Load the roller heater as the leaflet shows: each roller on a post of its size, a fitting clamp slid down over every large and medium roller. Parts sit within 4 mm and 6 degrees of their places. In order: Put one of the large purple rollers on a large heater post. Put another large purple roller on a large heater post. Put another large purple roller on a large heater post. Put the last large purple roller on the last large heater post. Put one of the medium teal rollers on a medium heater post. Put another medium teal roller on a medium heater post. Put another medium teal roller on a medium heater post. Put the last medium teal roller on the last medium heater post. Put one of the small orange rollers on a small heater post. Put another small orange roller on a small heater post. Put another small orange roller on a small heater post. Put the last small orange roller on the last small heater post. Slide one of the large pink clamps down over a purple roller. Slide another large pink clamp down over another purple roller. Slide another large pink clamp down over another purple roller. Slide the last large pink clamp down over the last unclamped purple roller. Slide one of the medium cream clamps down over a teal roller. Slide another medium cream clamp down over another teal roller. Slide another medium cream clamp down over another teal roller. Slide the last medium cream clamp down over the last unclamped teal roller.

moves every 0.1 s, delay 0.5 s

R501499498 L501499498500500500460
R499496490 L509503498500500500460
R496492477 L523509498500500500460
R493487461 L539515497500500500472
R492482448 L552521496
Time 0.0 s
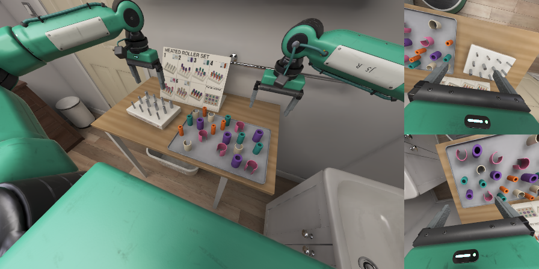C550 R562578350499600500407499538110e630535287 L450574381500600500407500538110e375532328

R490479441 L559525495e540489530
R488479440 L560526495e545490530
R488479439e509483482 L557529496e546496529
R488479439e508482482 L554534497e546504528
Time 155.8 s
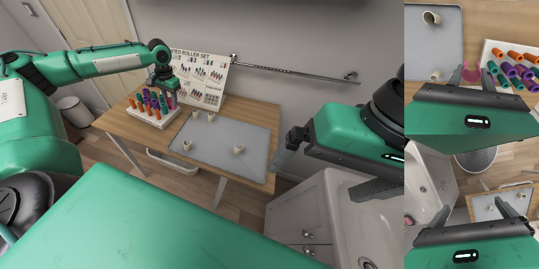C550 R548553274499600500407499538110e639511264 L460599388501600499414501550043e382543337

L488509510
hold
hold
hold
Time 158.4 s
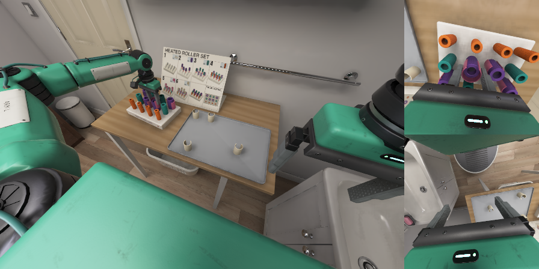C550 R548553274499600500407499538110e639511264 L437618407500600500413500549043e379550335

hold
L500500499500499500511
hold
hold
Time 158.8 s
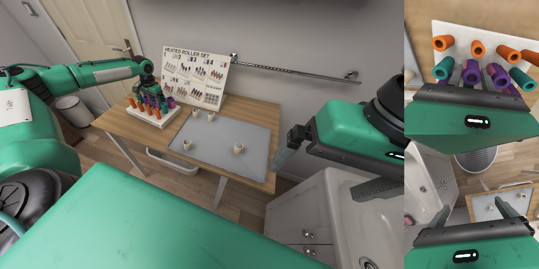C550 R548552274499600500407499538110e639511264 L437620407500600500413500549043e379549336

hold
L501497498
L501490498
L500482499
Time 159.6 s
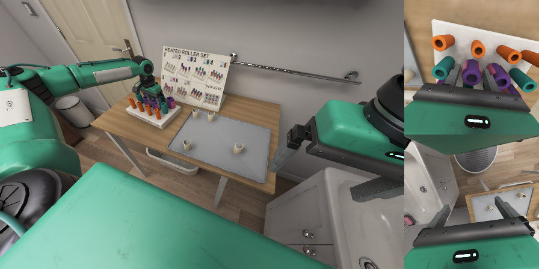C550 R548552274499600500407499538110e639511264 L437620407500600500413500549054e379549335

L534484456e497494497
L538496449500501500500e499495499
L540503447500501500500
L541504447
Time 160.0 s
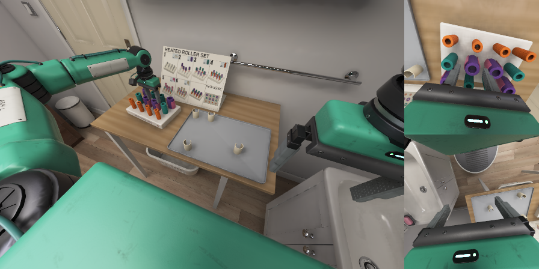C550 R548552274499600500407499538110e639511264 L439608404500600500413500548054e378546334

L541504447499502500500
L541504447e516496514
L541506447e520495517
L541508448500501500500e526497521
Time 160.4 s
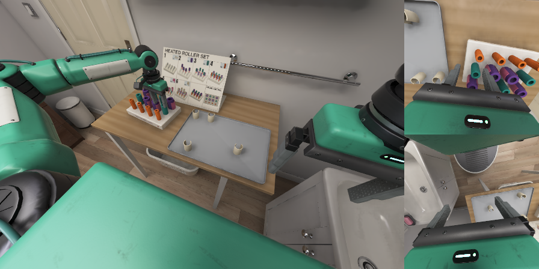C550 R548553274499600500407499538110e639511264 L452606387500600501413500550054e377546333

L537517452500502500500e528501522
L532525458
L521528472
L510524487
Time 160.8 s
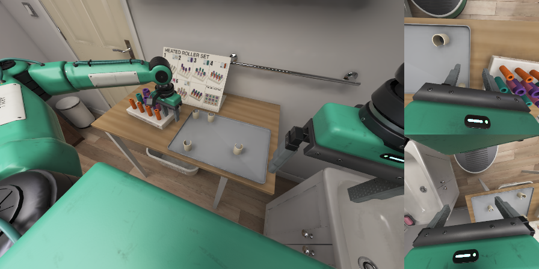C550 R548553274499600500407499538110e639511264 L472607362500600500414500551054e383544338

L503514495
hold
L500499499
hold
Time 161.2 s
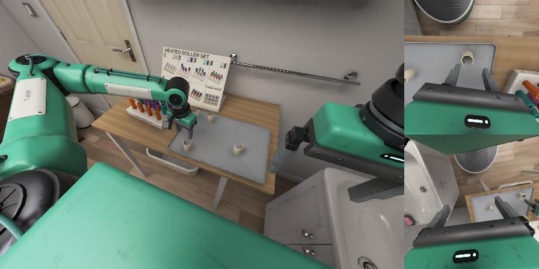C550 R548553274499600500407499538110e639511264 L485617346499600501415499553054e393546347

hold
hold
hold
L499500500
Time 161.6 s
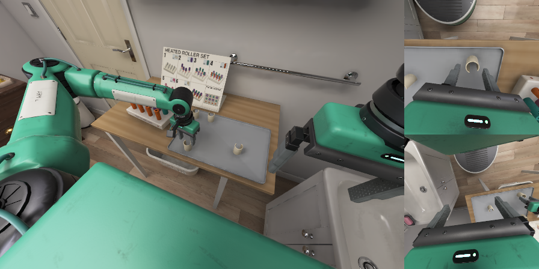C550 R548553274499600500407499538110e639511264 L486621344500600500415500553054e395548347

hold
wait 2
L500508499500501500500
L499518500
L499521500
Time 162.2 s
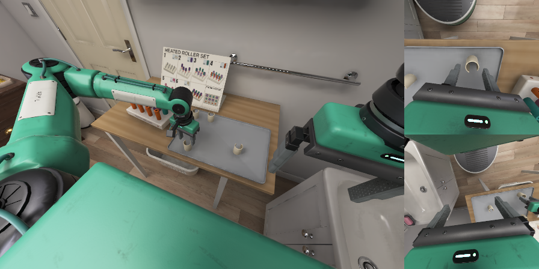C550 R548553274499600500407499538110e639511264 L485621345500600500415500553054e394548347

L500517500
L500510498
hold
hold
hold
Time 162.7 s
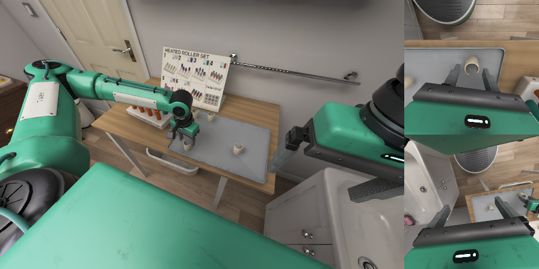C550 R548553274499600500407499538110e639511264 L485625345500600500416500554054e394550348

L500499499500500500478
hold
hold
hold
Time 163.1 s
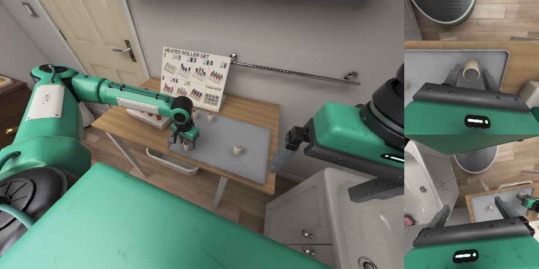C550 R548553274499600500407499538110e639511264 L485630345500600500416500554054e395553348

L501496499
L500481499500500500495e499490499
L499464500500499500500e496482497
L497453502500496500500e493480494
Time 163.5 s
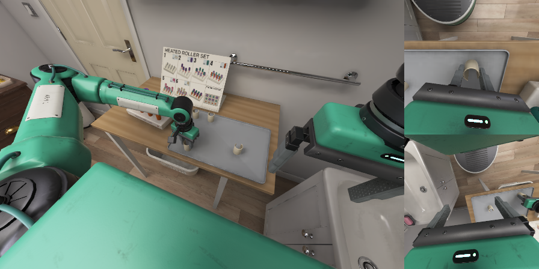C550 R548553274499600500407499538110e639511264 L485630345500600500416500554036e395553348

L493450506500491500500e491481492
L484456515500483500500e483486487
L475465524500474500500e478491483
L467479532500466500500e475497480
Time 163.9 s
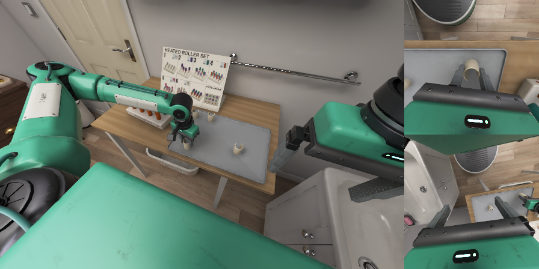C550 R548553274499600500407499538110e639511264 L485622345500600500415500553036e394548347

L464488536500461500500
L462494537500458500500
L462497537500458500500
L463497537500458501500
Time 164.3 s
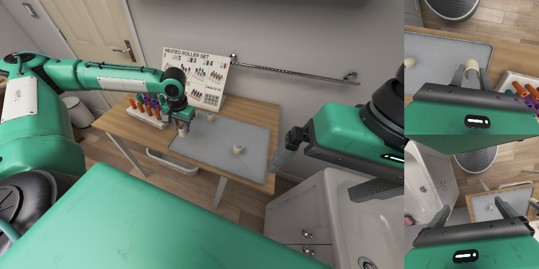C550 R548553274499600500407499538110e639511264 L480605350500600500407500537036e389543343

L463497537500458501500
L463497537501458500500e492500491
L463497537501458500500
L463496537501458500500
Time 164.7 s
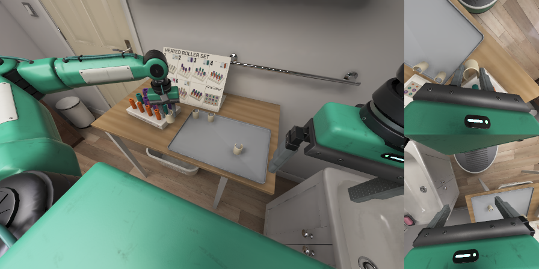C550 R548553274499600500407499538110e639511264 L465601366501600500402501478036e378543334

L463497537500458501500
L463497537500457501500
L464497538501458500500
L464497538501458500500e506495506
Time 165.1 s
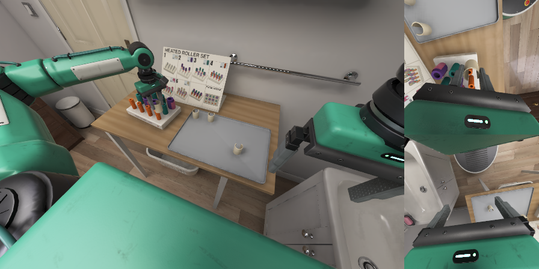C550 R548553274499600500407499538110e639511264 L446600384500600500440500420036e372545328

L464497537501459501500
L464499537501464501500
L466503535500470500500
L474508527500479500500
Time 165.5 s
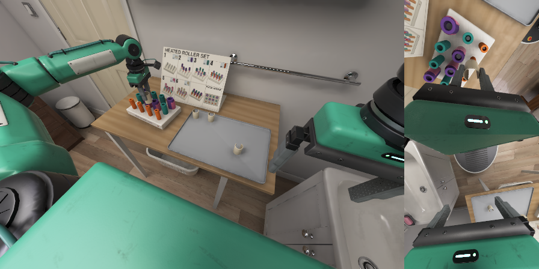C550 R548553274499600500407499538110e639511264 L432599399500600499492499400036e372546328

L485511516501488501500
L494507507501495501500
L499501501
hold
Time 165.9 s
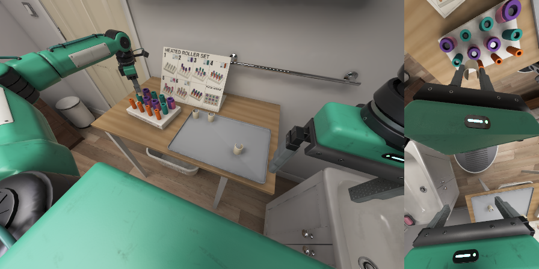C550 R548553274499600500407499538110e639511264 L416599415500600499547499412036e375545331

hold
hold
hold
L501498498
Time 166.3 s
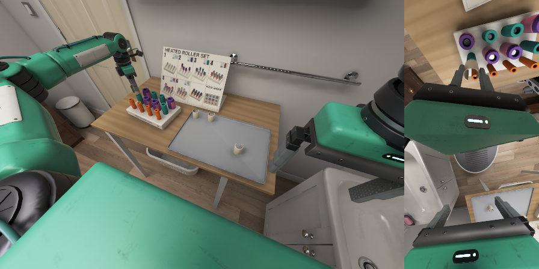C550 R548553274499600500407499538110e639511264 L409603422500600499561499421036e378545334

L502498498
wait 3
L501501500
L501504501
L501504501
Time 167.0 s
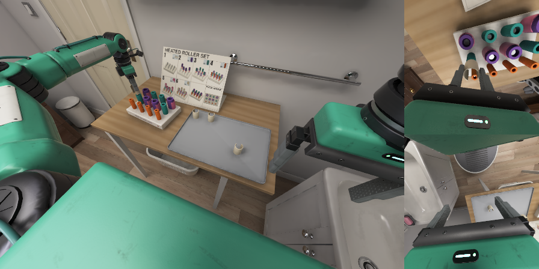C550 R548553274499600500407499538110e639511264 L410603421500600499561499421036e378545334

L501503500
L501505498
L501509498
L500516499
L500522499
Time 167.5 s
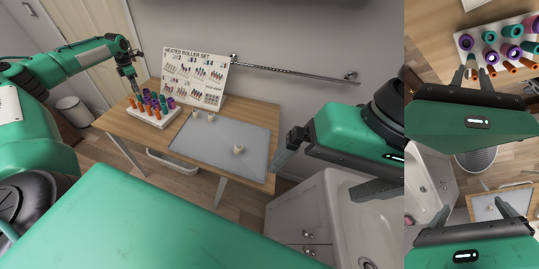C550 R548553274499600500407499538110e639511264 L410604422500600499561499421036e379546335

L501524499e503505503
L501523499e503503502
L501518499
L500513498
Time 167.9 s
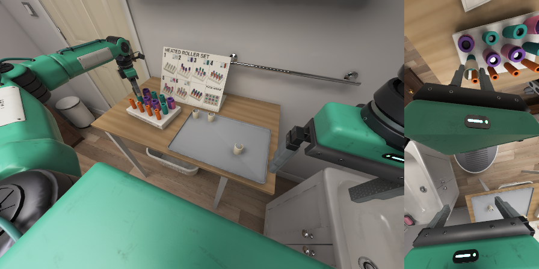C550 R548553274499600500407499538110e639511264 L410607422500600499561499421036e378547335

L500506498
hold
hold
hold
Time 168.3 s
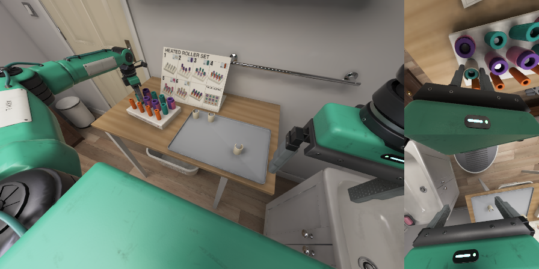C550 R548553274499600500407499538110e639511264 L410618422500600499561499421036e379549335

L500501499500499500511
hold
hold
hold
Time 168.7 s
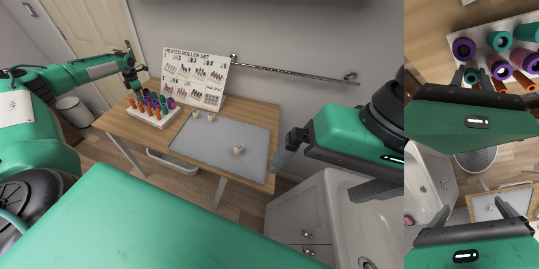C550 R548553274499600500407499538110e639511264 L410621422500600500561500421036e379550336

L501493498
L500486498
L500478498
L501471499
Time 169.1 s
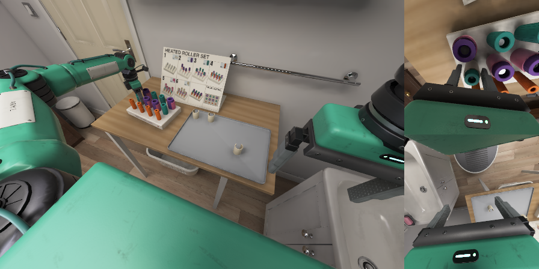C550 R548553274499600500407499538110e639511264 L410622422500600500562500421047e379550336

L510467493500502500500
L525469483500503500500
L540477474500506501500e498493497
L549488469500511501500e500495499
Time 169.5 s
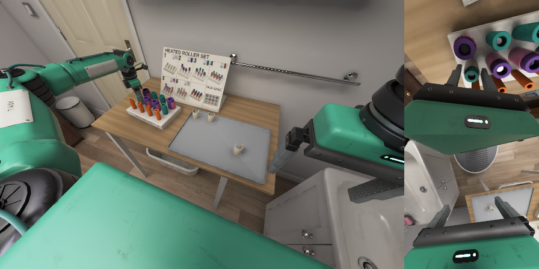C550 R548553274499600500407499538110e639511264 L410619422500600500562500421047e379550335

L553497466500516500500e502496501
L554501466500520500500e506496505
L554502466499523500500
L554502465499524500500
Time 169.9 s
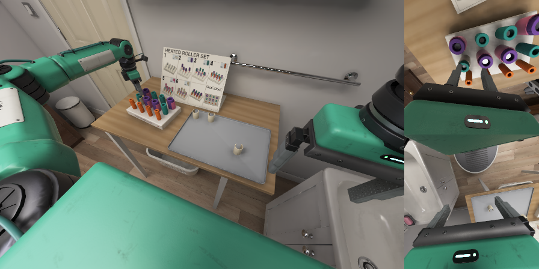C550 R548553274499600500407499538110e640511264 L417606418500600500559500419047e378547334

L555502465500524500500
L555501465500525499500
L555501465499525499500e523494518
L555501465499525500500
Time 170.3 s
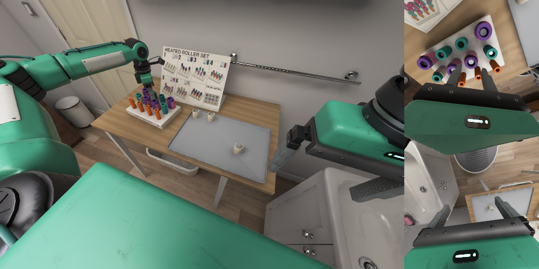C550 R548552274499600500407499538110e639511264 L442604403499600500533501406047e379544335

L555501466500525500500
L554502465500525500500
L554501466500524500500e539495522
L554501465500524500500e541494521
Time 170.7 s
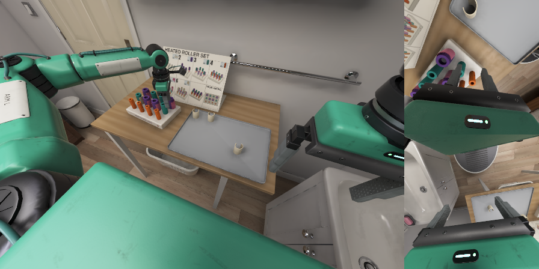C550 R548552274499600500407499538110e639511264 L465606388500600500497500400047e386543341

L554501465500525499500e546497520
L554501466499525499500e548497518
L554501466499524500500
L554501465500524500500
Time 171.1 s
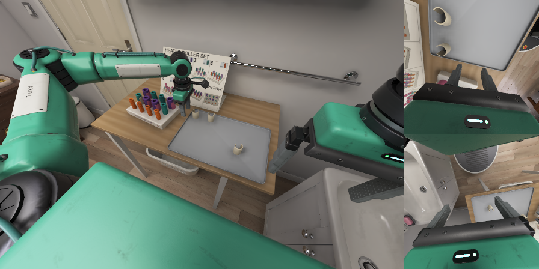C550 R548553274499600500407499538110e639511264 L486607376499600500465500406047e396542347

L554502465500524499500
L553503466500524499500e558502508
L550510468500521500500e557504505
L545520471500517500500e553511502
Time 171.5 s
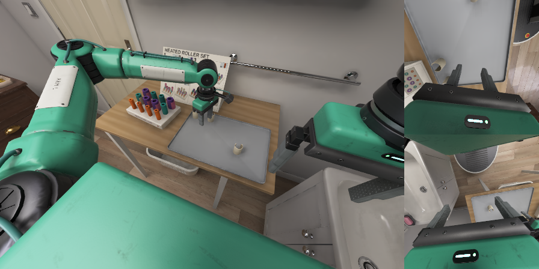C550 R548553274499600500407499538110e639511264 L509607362500600500433500425047e415540356

L533525478500513499500
L517524488500508499500
L505517496500504499500
L500508499
